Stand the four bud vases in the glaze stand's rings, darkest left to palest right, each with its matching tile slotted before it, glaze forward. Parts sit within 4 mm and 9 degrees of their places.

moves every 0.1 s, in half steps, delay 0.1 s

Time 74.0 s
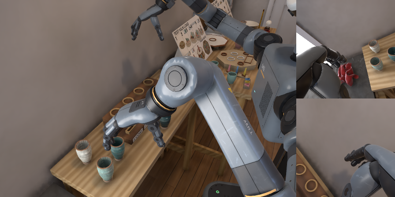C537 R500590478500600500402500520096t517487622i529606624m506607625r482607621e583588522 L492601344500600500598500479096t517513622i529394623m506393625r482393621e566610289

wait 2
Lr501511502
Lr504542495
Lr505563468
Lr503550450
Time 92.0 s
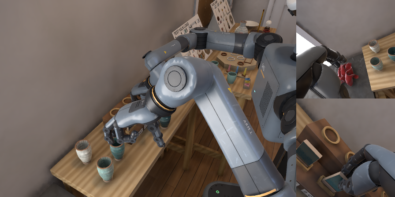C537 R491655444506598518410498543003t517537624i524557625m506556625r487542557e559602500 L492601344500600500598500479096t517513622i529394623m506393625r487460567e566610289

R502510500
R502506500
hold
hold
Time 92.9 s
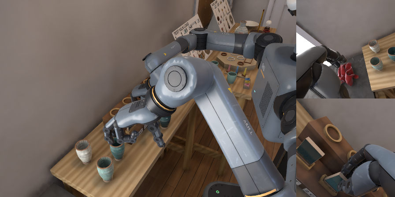C537 R491657444506598518410498543006t517535624i525559625m506557625r487542557e559603500 L492601344500600500598500479096t517513622i529394623m506393625r487460567e566610289

R500490500t500498500i500503500m500503500
R500472500t500492500i501508500m500508500r500499504
R507460505t500492500m500509500r500499505
R531466533r500499505
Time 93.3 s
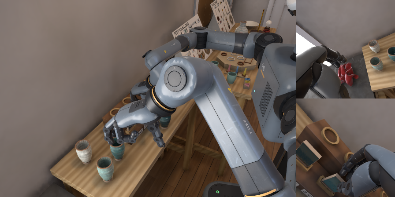C537 R492652444506598518410498543020t517529624i525566625m506565625r487541560e560600501 L492601344500600500598500479096t517513622i529394623m506393625r487460567e566610289

R556482559r500499505
R569496574r500499504e565496571
R571504576r500500503
R569506574500502498500r500500502
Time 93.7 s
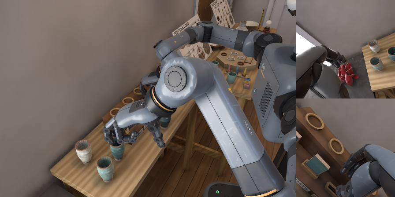C537 R503650457506598518410498543025t517527624i525568625m506568625r487540565e569598512 L492601344500600500598500479096t517513622i529394623m506393625r487460567e566610289

R569506572
R569506572
R569506574498502498500
R569506574
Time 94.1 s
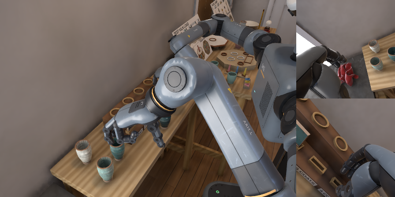C537 R520651475507598517410498544025t517526624i525568625m506568625r487540567e593593528 L492601344500600500598500479096t517513622i529394623m506393625r487460567e566610289

R569506574
R569506572
R569506572
R569504572500502498500
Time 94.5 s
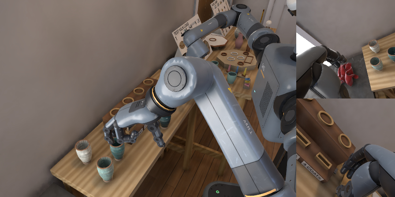C537 R536653492507598516410499545025t517526624i525568625m506568625r487540567e619583532 L492601344500600500598500479096t517513622i529394623m506393625r487460567e566610289

R569504572
R562506567
R556504559
R542502544
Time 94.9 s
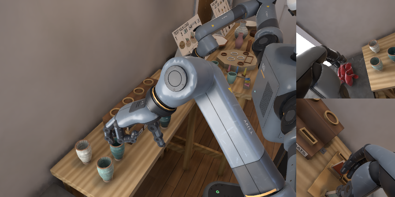C537 R550654506508598516411500545025t517526624i525568625m506568625r487540567e641569524 L492601344500600500598500479096t517513622i529394623m506393625r487460567e566610289

R527502530
R514502517
hold
hold
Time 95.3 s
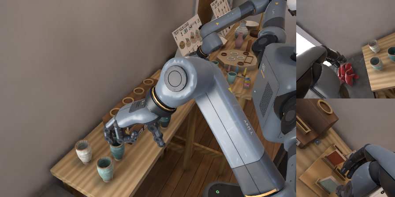C537 R553654510508598516411500545025t517526624i525568625m506568625r487540567e646566520 L492601344500600500598500479096t517513622i529394623m506393625r487460567e566610289

hold
R500518502t500506500i499494500m500494500
R500538504
R500540502t500506500i499494500m500494500
R500532500t500506500i499494500m500494500
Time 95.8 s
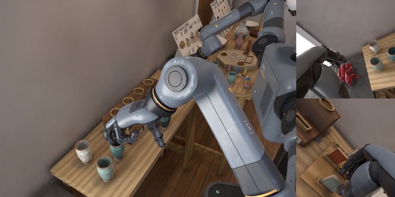C537 R554659511508598516411500545015t517531624i525562625m506563625r487540567e643568522 L492601344500600500598500479096t517513622i529394623m506393625r487460567e566610289

R500518500t500506500i499494500m500494500
Rt500506499i499493499m500494499
Rt500501499i500498499m500494499
Rt500506498i500496499m500498499
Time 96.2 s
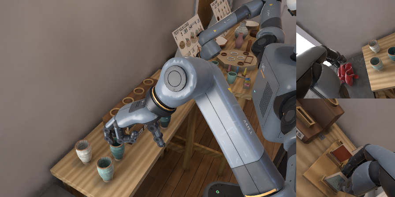C537 R553663511508598516411500545005t517535624i524557625m506557625r487540567e642569523 L492601344500600500598500479096t517513622i529394623m506393625r487460567e566610289

Rt501513496i500494498m500496498r500500498
Rt502519494i499491497m500494497r500500497
Rt502519493i499490496m500492496r500500497
R500498500r500500497
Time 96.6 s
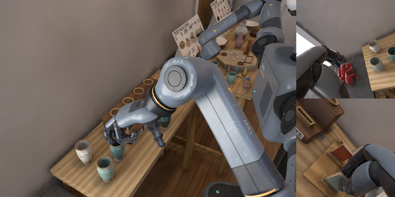C537 R553663511508598516411500545003t517537624i524557625m506556625r487540564e642569523 L492601344500600500598500479096t517513622i529394623m506393625r487460567e566610289

R500492500r500500497
R498482498r500500497
R493468491
R482458482r500500497
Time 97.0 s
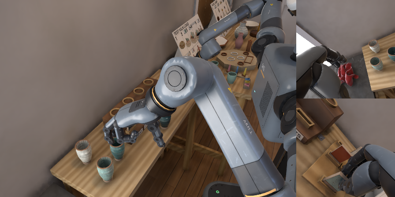C537 R553661511508598516411500545003t516537624i524557625m506556625r487540561e643568523 L492601344500600500598500479096t517513622i529394623m506393625r487460567e566610289

R458464462
R437476441
R426486432t503518494r500501499
R424490433
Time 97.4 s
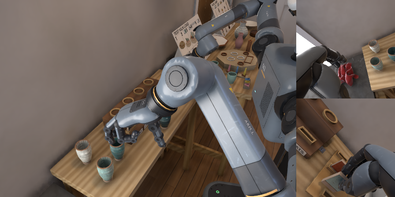C537 R543653501508598516411500545003t516537624i524557625m506556625r487540558e629578530 L492601344500600500598500479096t517513622i529394623m506393625r487460567e566610289

R426490432498502500500e383562516
R427490430r500501499e382552501
R427488430
R425490430
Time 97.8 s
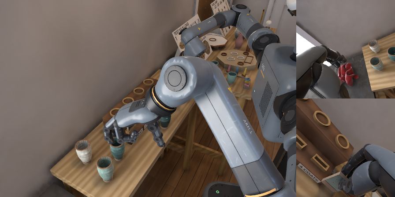C537 R526651485508599515411501546003t517537624i524557625m506556625r487542557e602590531 L492601344500600500598500479096t517513622i529394623m506393625r487460567e566610289

R426492432
R428494434
R436496437
R447502447
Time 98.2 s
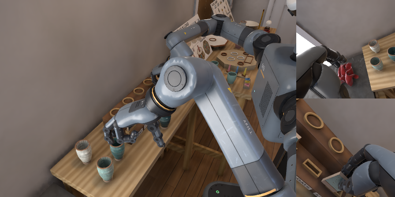C537 R510649471509598515411501546003t517537624i524557625m506556625r487542557e581597522 L492601344500600500598500479096t517513622i529394623m506393625r487460567e566610289

R465510465
R480514482
R491510495
hold
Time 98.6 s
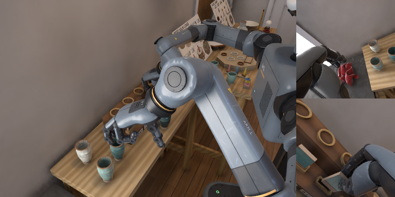C537 R503651464508598516411500546003t517537624i524557625m506556625r487542557e575599518 L492601344500600500598500479096t517513622i529394623m506393625r487460567e566610289

hold
R502500500
hold
R502504500502500502500
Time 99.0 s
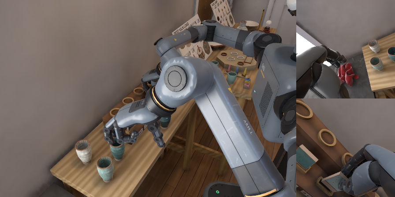C537 R503652464508598515411500546003t517537624i524557625m506556625r487542557e575599518 L492601344500600500598500479096t517513622i529394623m506393625r487460567e566610289

R502508502504498504500
R502510502
R502510500
R500510500
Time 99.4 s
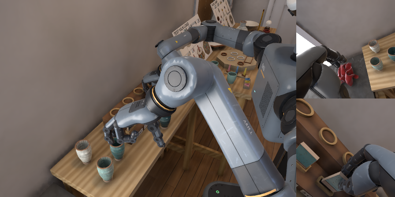C537 R503654464506598517411498545003t517537624i524557625m506556625r487542557e575600518 L492601344500600500598500479096t517513622i529394623m506393625r487460567e566610289

R500510500
R500510500
R500512500
R500512500
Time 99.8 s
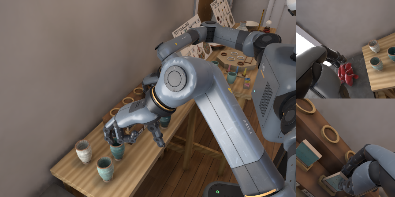C537 R503656464506598517411498545003t517537624i524557625m506556625r487542557e575601518 L492601344500600500598500479096t517513622i529394623m506393625r487460567e566610289

R500510500
R500508500
hold
R502502500
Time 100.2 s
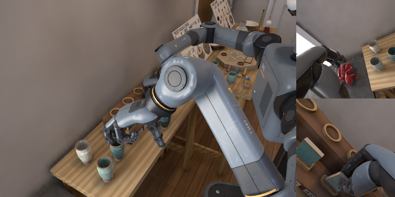C537 R503658464506598517411498545003t517537624i524557625m506556625r487542557e575601517 L492601344500600500598500479096t517513622i529394623m506393625r487460567e566610289

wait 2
Rt501509497i500495498m500496498
R500500500t501500500i500499500m500499500
Rt500499500i500501500m500501500
Rt500499500i500502500m500502500
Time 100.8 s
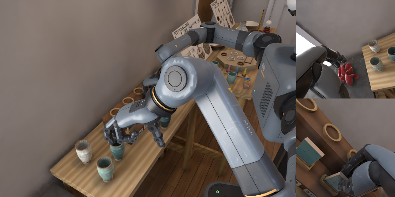C537 R503658464506598517411498545005t517536624i524557625m506556625r487542557e575601517 L492601344500600500598500479096t517513622i529394623m506393625r487460567e566610289

R500496500t500499500i500502500m500502500
R500490500t500498500i500503500m500503500
R500472500t500492500i501507500m500508500r500499504
R503456506t500491500i501508500m500509500r500499505
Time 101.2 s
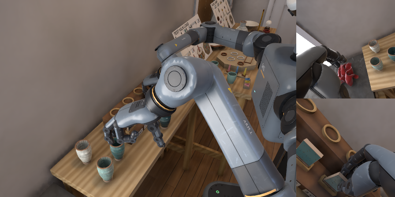C537 R503655464506598517411498545013t517532624i525562625m506561625r487541558e575600518 L492601344500600500598500479096t517513622i529394623m506393625r487460567e566610289

R511450531t500494500r500499505
R519452561r500499506
R525470582
R528490594m500500499r500500503
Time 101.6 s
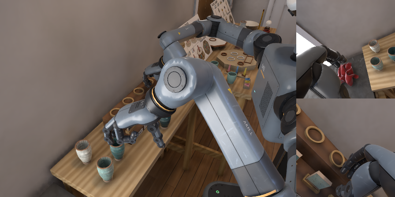C537 R506646476506598517411498545025t517526624i525568625m506568625r487540565e585594524 L492601344500600500598500479096t517513622i529394623m506393625r487460567e566610289

R529504596
R528510594500502498500
R528512592
R528514592
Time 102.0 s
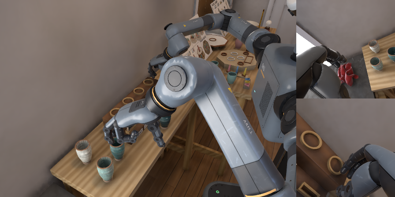C537 R512647494507598517411498546025t517526624i525568625m506567624r487540566e599591530 L492601344500600500598500479096t517513622i529394623m506393625r487460567e566610289

R528516594
R528516594498500500500
R528514594498500498500
R528514592
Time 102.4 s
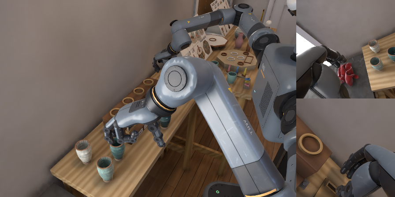C537 R519651517508598516411500546025t517526624i525568625m506567624r487540566e619584532 L492601344500600500598500479096t517513622i529394623m506393625r487460567e566610289

R528514584
R523512574
R517508557
R512506539
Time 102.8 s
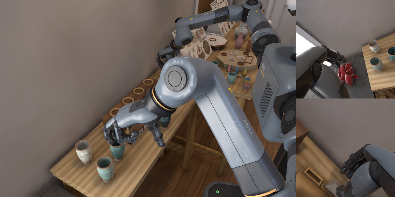C537 R524654533508598516411500546025t517526624i525568625m506567624r487540566e627581531 L492601344500600500598500479096t517513622i529394623m506393625r487460567e566610289

R506504520
hold
hold
hold
R500520500t500507499i499493499m500496500
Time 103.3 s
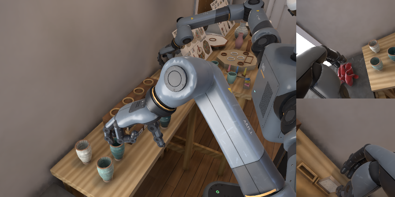C537 R525654536508598516411500546025t517526624i525568625m506567624r487540566e627580531 L492601344500600500598500479096t517513622i529394623m506393625r487460567e566610289

R500538502
R500540502t500506500i499494500m500496501
R500532500t500504500i500496500m500496500
R500518498t500504500i500495500m500495500
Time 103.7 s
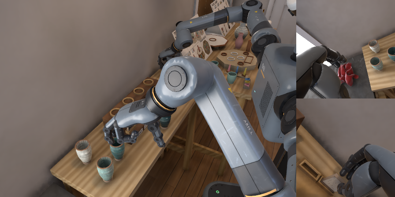C537 R525660536508598516411500546014t517532623i525561625m506564625r487540566e626582531 L492601344500600500598500479096t517513622i529394623m506393625r487460567e566610289

Rt500505500i499495500m500494500
Ri500495500m500495500
Rt500499500i500500499m500495500
Rt500502499i500499499m500499499
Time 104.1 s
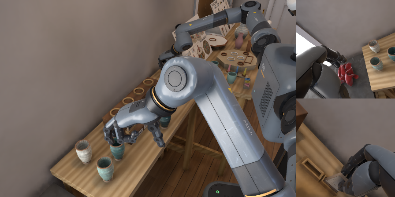C537 R525663536508598516411500546005t516535624i524557625m506557625r487540566e625583532 L492601344500600500598500479096t517513622i529394623m506393625r487460567e566610289

Rt501509497i500495498m500498498
Rt502516495i499492498m500495497r500500497
Rt502519494i499489497m500492497
R500492500r500500497
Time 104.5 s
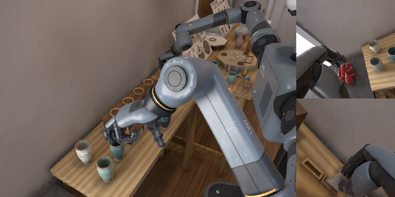C537 R525663536508598516411500546003t516537623i524556625m506556624r487540565e625583532 L492601344500600500598500479096t517513622i529394623m506393625r487460567e566610289

R500484500r500500497
R502464498r500500497
R503444492m500493496r500500497
R507432471
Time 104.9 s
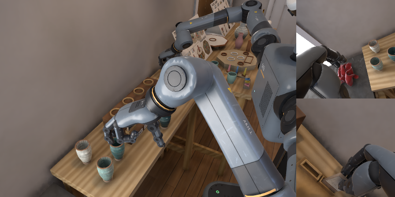C537 R525659536508598516411500546003t516537624i524556625m506556625r487540561e626582531 L492601344500600500598500479096t517513622i529394623m506393625r487460567e566610289

R513434447r500501497
R510446427
R504464413
R496478408r500501499
